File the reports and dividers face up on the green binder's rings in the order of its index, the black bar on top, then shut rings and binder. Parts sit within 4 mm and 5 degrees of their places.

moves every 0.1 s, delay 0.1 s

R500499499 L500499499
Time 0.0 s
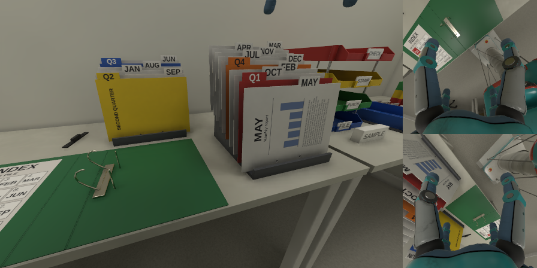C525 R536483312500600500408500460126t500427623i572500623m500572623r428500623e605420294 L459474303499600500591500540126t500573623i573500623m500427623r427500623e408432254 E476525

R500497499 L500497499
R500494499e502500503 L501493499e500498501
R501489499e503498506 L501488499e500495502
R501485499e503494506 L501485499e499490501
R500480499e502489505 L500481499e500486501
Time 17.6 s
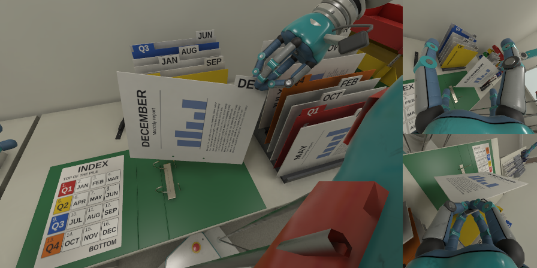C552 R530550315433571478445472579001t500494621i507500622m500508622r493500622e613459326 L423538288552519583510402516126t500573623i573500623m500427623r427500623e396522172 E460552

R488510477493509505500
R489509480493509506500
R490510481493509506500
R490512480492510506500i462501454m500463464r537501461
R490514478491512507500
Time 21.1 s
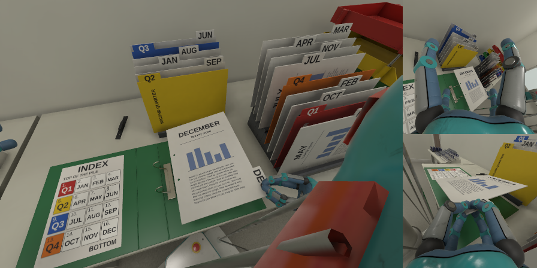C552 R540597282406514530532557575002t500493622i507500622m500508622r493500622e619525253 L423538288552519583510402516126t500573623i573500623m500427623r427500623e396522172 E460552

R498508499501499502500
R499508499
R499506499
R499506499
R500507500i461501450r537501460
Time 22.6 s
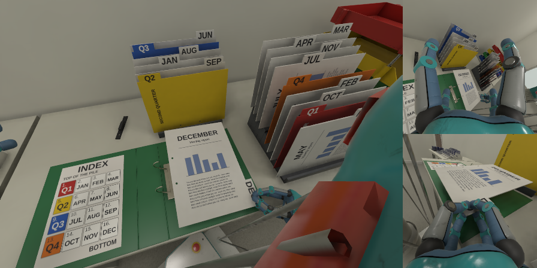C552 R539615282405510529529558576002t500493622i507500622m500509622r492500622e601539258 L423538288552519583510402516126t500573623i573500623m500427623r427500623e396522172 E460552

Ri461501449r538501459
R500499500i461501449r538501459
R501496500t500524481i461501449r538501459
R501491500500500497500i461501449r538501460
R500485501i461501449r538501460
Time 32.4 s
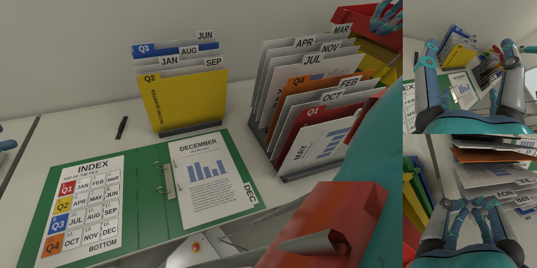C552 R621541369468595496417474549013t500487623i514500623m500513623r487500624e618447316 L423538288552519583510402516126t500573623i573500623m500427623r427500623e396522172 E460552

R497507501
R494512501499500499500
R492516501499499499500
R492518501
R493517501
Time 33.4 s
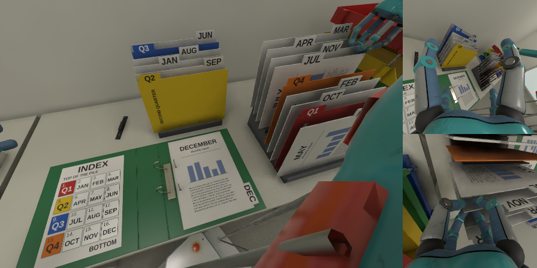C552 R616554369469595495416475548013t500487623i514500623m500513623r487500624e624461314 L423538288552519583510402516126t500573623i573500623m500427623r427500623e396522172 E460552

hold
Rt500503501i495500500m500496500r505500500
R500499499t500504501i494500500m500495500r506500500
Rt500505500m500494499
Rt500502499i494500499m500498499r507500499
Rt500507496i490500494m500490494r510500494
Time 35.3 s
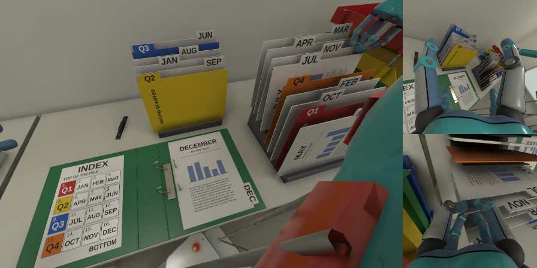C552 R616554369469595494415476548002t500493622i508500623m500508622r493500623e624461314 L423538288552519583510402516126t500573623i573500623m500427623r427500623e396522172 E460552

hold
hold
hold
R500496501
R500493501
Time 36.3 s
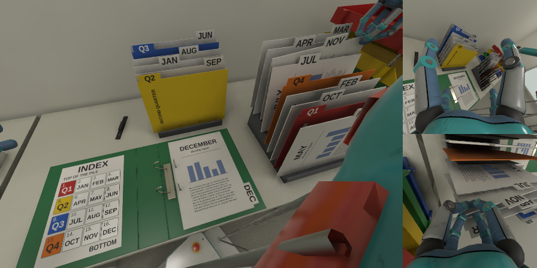C552 R615546369465593490417474549001t500493621i507500623m500508622r493500622e624458314 L423538288552519583511402516126t500573623i573500623m500427623r427500623e396522172 E460552

R481486496494501506500
R472490493
R467493490498501502500i461500456
R462495487
R458497486
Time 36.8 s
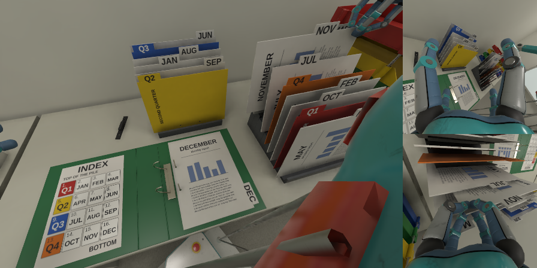C552 R602541366460590483419474552001t500493621i507500623m500508622r494500622e621453316 L423538288552519583510402516126t500573623i573500623m500427623r427500623e396522172 E460552

R454498486500500501500
R451498485
R449497484
R449497484e496497502
R450498484499500502500e508514499
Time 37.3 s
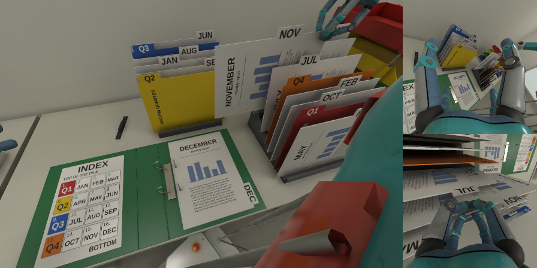C552 R576541358460590484419473552001t500493621i507500623m500508622r494500622e615443318 L423538288552519583510402516126t500573623i573500623m500427623r427500623e396522172 E460552

R452498484e521535494
R451498485e521545496
R453498485e511543502
R455498483498501503500e502533506
R466498481496503505500i461501455m501463462r538501458e498520505
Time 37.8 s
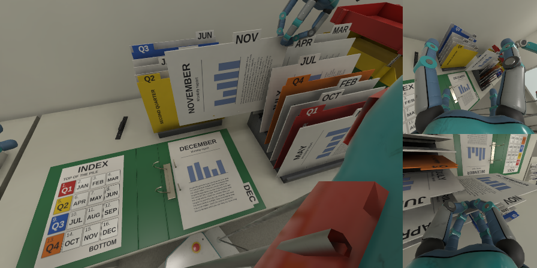C552 R549541350459589483419472552001t500493621i507500623m500508622r494500622e621459317 L423538288552519583511402516126t500573623i573500623m500427623r427500623e396522172 E460552

R482498477494506507500e503504497
R496498475492508509500e506490492
R504498474490508511500e502479493
R507498476490508511500e498472495
R507499479491508510500e498477495
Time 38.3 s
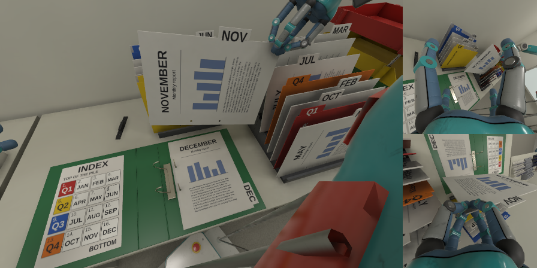C552 R543541336442578477432470567001t500493621i507500623m500508622r494500622e621454316 L423538288552519583510402516126t500573623i573500623m500427623r427500623e396522172 E460552

R505499481492508508500e506492491
R505499481493507507500
R505498479492507508500t500525480i461501454m501463462r538501458
R504499475490509510500
R502500472488510511500
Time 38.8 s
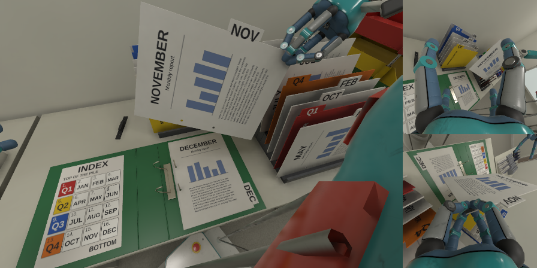C552 R544541324428565475448472581001t500493621i507500623m500508622r494500622e628457308 L423538288552519583510402516126t500573623i573500623m500427623r427500623e396522172 E460552

R499501469487511510500
R496502468487511510500
R494503469488511509500
R492504470488511508500
R490506469487511508500
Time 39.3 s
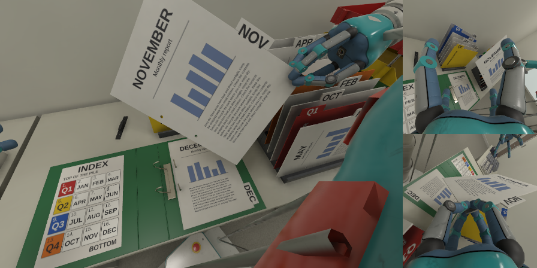C552 R541542308414546479470486594001t500493621i507500623m500508622r494500622e637469295 L423538288552519583510402516126t500573623i573500623m500427623r427500623e396522172 E460552

R488509470487511508500
R487513471486511507500
R487516473486511506500
R487520475486512505500
R489524477486511505500e498539468
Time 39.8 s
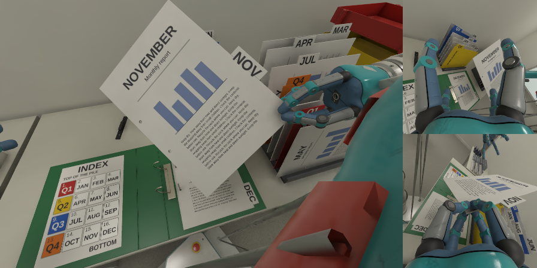C552 R535549294406533488490507599001t500493622i507500623m500508622r494500622e639484284 L423538288552519583510402516126t500573623i573500623m500427623r427500623e396522172 E460552

R492529479486511505500e494540465
R496533482486511505500e491537464
R499537484486511505500i461501453m501463463r538501458e488534465
R502540486486511506500e485533466
R505543488486511506500e481532467
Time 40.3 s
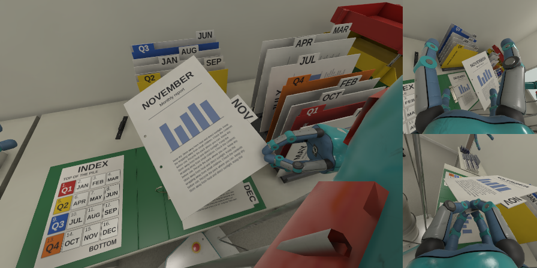C552 R532567284403523501509533594001t500493622i507500623m500508622r494500622e635504266 L423538288552519583511402516126t500573623i573500623m500427623r427500623e396522172 E460552

R506545491487510506500e478531472
R507547492487510506500
R507544493489509505500
R506538495492507504500
R504530496495505503500
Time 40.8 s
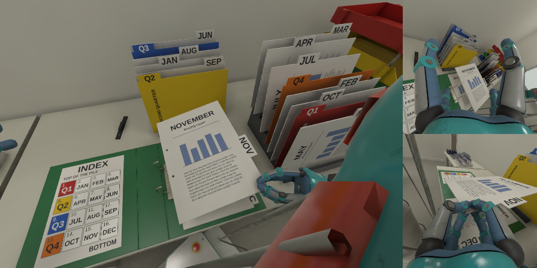C552 R535593280402514515521557580002t500493622i507500623m500508622r494500622e620523253 L423538288552519583510402516126t500573623i573500623m500427623r427500623e396522172 E460552

R502521498497503502500
R501512499
R501505500
R500501500501500500500
R500500500
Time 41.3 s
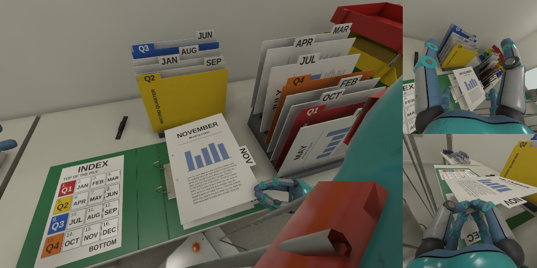C552 R536600280403514518522559577002t500493622i507500623m500508622r494500622e616528253 L423538288552519583511402516126t500573623i573500623m500427623r427500623e396522172 E460552

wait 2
Rt501525480i461501452m501463463r538501457
hold
Rt501525480i461501452m501463463r538501457
R501498499t501525480i461501452m501463463r538501457
Ri461501452m501463463r538501457
Ri461501452m501463463r538501457
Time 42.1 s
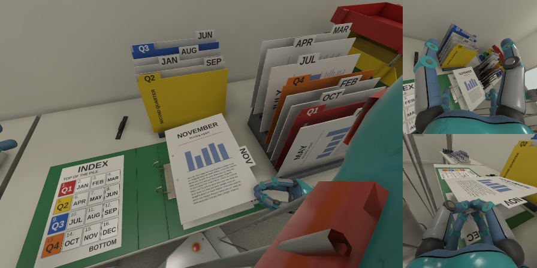C552 R536600280403514518522559577002t500493622i507500623m500508622r494500622e616528253 L423538288552519583510402516126t500573623i573500623m500427623r427500623e396522172 E460552

Ri461501452m501463463r538501457
Ri461501452m501463463r538501457
Ri461501452m501463463r538501457
R500500499501500501500i461501452m501463463r538501457
R499502498t501525481i461501452m501463463r538501458
R499503497t501525481i461501452m501463463r538501457
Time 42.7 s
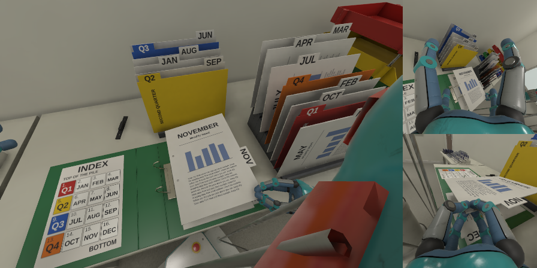C552 R536601279403514518522559578002t500493622i507500623m500508622r494500622e615528253 L423538288552519583510402516126t500573623i573500623m500427623r427500623e396522172 E460552

R500503497501500501500t501525481i461501452m501463463r538501457
R500502499t501525480i461501452m501463463r538501457
Rt501525480i461501451m501463463r538501457
R500499500t501525480i461501451m501463463r538501457
Rt501525480i461501451m501463463r538501457
Rt501525480i461501451m501463463r538501457
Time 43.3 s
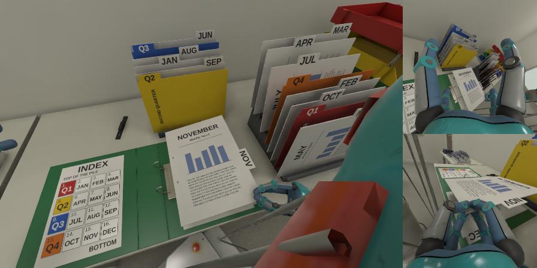C552 R536602279402513518522559578002t500493622i507500623m500508622r494500622e614529253 L423538288552519583510402516126t500573623i573500623m500427623r427500623e396522172 E460552

Ri461501451m501463463r538501457
R500499500i461501451m501463463r538501457
R500500500501500501500i461501451m501463463r538501457
Ri461501451m501463463r538501457
R500500500i461501451m501463463r538501457
R500501500i461501451m501463463r538501457
R500503499i461501451m502463463r538501457
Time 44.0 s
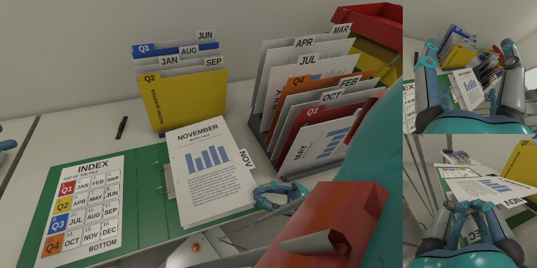C552 R536603279402513518522558578002t500493622i507500623m500508622r494500622e613530253 L423538288552519583510402516126t500573623i573500623m500427623r427500623e396522172 E460552

R500505499t501525481i461501451m502463464r538501458
R500507499t501525481i460501451m502463464r538501458
R500510500t501525481i460501451m502463464r538501458
R500512500t501525481i460501451m502463464r538501458
R500514500t501525481i460501451m502463464r538501458
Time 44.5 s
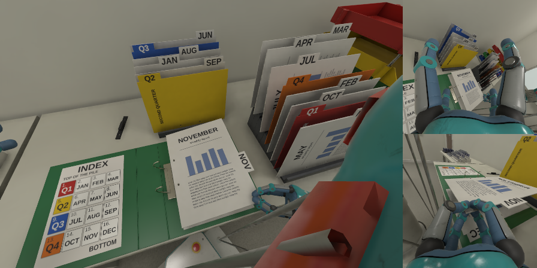C552 R536607279402513518522558578002t500493622i507500623m500508622r494500622e610532254 L423538288552519583510402516126t500573623i573500623m500427623r427500623e396522172 E460552

R499515500t501525481i460501451m502463464r538501458
R499515499t501525481i460501451m502463464r538501458
R500513499t501525481i460501451m502463464r538501458
R500510500t501525481i460501451m502463464r538501458
Rt501525481i460501451m502463464r538501458
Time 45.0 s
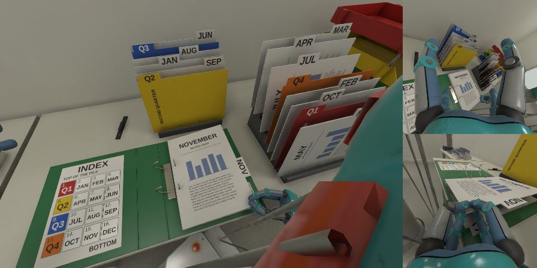C552 R536616279402513518522558578002t500493622i507500623m500508622r494500622e600539257 L423538288552519583510402516126t500573623i573500623m500427623r427500623e396522172 E460552

R500500500t501525481i460501451m502463464r538501458
Rt501525481i460501451m502463464r538501458
Rt501525481i460501451m502463464r538501458
R500498500500500500500t500516490i470501474m501474481r527501478
Rt500503499i494500497m500495498r506500497
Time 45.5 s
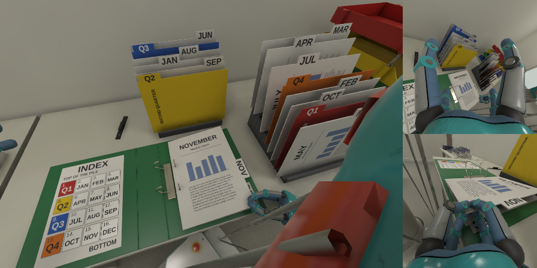C552 R535617279402513518522558578002t500492622i507500623m500508622r494500622e600539257 L423538288552519583511402516126t500573623i573500623m500427623r427500623e396522172 E460552

Rt500499500i501500500m500501500r499500500
Rt500498500i503500500m500502500r498500500
Rt500497499i503500499m500503499r497500499
hold
hold
Rt500499500i501500500
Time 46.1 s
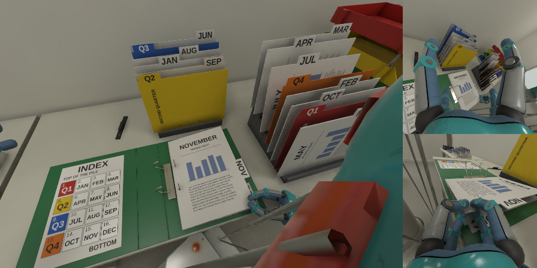C552 R535617279402513518522558578010t500488622i511500622m500512622r489500622e600539257 L423538288552519583510402516126t500573623i573500623m500427623r427500623e396522172 E460552

hold
Rt500501500
Rt500501500
hold
hold
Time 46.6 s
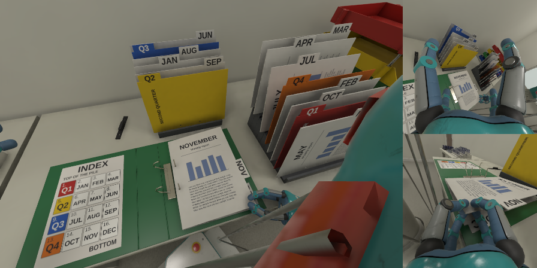C552 R535617279402513518522558578010t500489622i511500622m500513622r489500622e600539257 L423538288552519583510402516126t500573623i573500623m500427623r427500623e396522172 E460552

hold
Rr501500500
R501499499m500499500
R504499497
R509499495
R516499493r501500500
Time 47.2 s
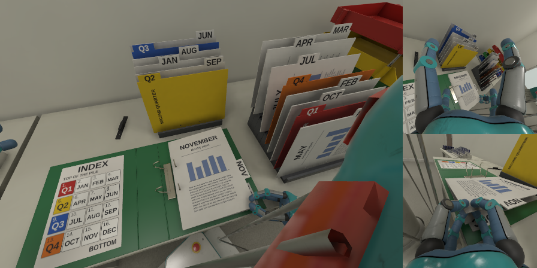C552 R537617278402513518522558578011t500489622i511500622m500513623r489500622e600539257 L423538288552519583510402516126t500573623i573500623m500427623r427500623e396522172 E460552

R520497491500499500500
R521494491501497499500
R520491493503494497500i502500500r498500500
R517486496504491495500t500499500m500501500e527482499
R512481499505489493500t500498501i502500501r497500501
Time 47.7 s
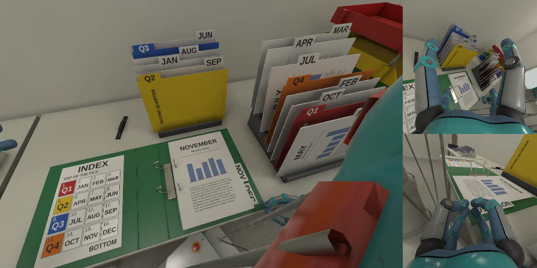C552 R548613274402517510518555582010t500489622i512500622m500512622r489500622e609533256 L423538288552519583511402516126t500573623i573500623m500427623r427500623e396522172 E460552

R510478501506487492500m500502501
R509476502506485492500m500501501
R509474502505485492500r499500500
R510473501505485491500t500499500
R511472500505485491500
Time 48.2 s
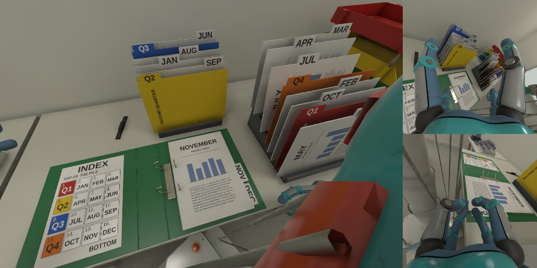C552 R553601274406533487503544590013t500487623i513500623m500513623r487500623e627517265 L423538288552519583510402516126t500573623i573500623m500427623r427500623e396522172 E460552

R511472501505484492500
R513471503504484492500
R514470505505485492500
R516469506505484492500
R518469508506484492500e506456534
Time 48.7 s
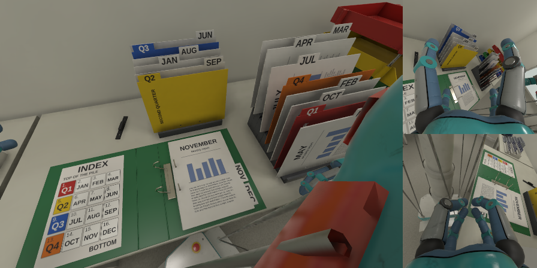C552 R561586275420549465482537591014t500486623i513500623m500513623r486500623e636495284 L423538288552519583510402516126t500573623i573500623m500427623r427500623e396522172 E460552

R521468511507485492500
R523467513507485493500
R524467516507485494500
R526468520508485494500
R529469523510485495500e480444532
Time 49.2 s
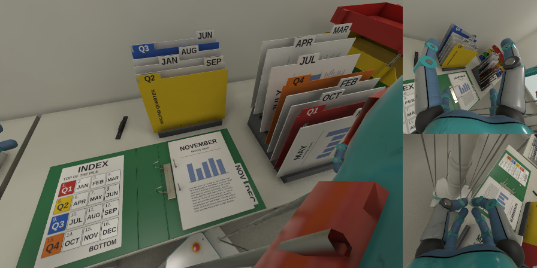C552 R575569283440565453461528588014t500486623i513500623m500513623r486500623e634468301 L423538288552519583510402516126t500573623i573500623m500427623r427500623e396522172 E460552

R530470525511486496500e467444538
R531472528511486496500
R531475531512486496500e453455534
R532478533513487497500e463465520
R534479536514488498500
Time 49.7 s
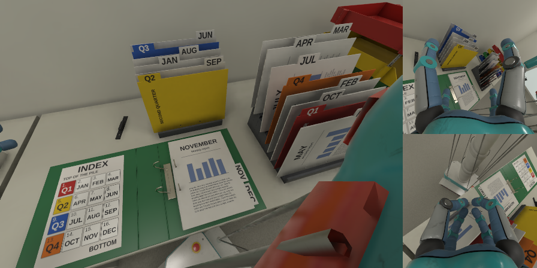C552 R592555298457579456441513580014t500486623i513500623m500513623r486500623e613441318 L423538288552519583510402516126t500573623i573500623m500427623r427500623e396522172 E460552

R536483535514488498500
R536486536515488499500
R535489537515489499500
R536493538516489499500
R536497537516490500500
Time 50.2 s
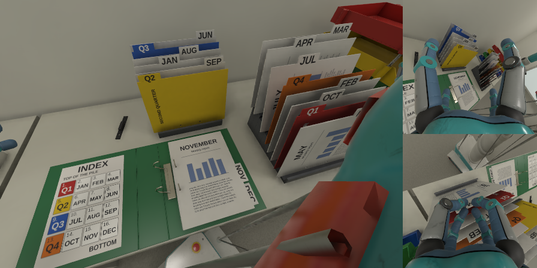C552 R609549317467589470427496568014t500486623i513500623m500513623r486500623e608434319 L423538288552519583510402516126t500573623i573500623m500427623r427500623e396522172 E460552

R535500536515490501500
R533503534515491500500
R529506531514492500500
R523509525511494500500
R515510517508496501500
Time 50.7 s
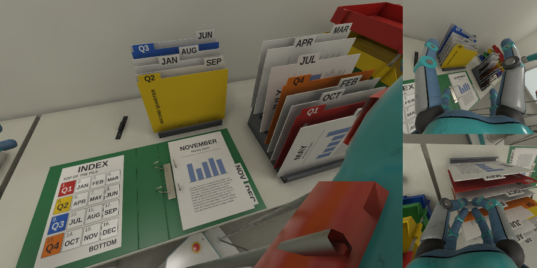C552 R628551337469595490416478550014t500486623i513500623m500513623r486500623e616440316 L423538288552519583510402516126t500573623i573500623m500427623r427500623e396522172 E460552

R508509509505498500500
R503505503502499500500
R500502501
hold
hold
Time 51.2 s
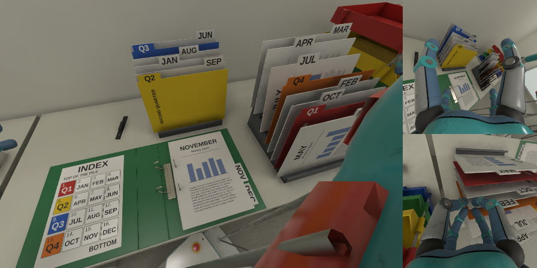C552 R630555340469595494415476547014t500486623i513500623m500513623r486500623e618444315 L423538288552519583510402516126t500573623i573500623m500427623r427500623e396522172 E460552

hold
R498502499501500500500
R496506499
R494512499502501501500
R493516499503501501500
R492517498503500501500
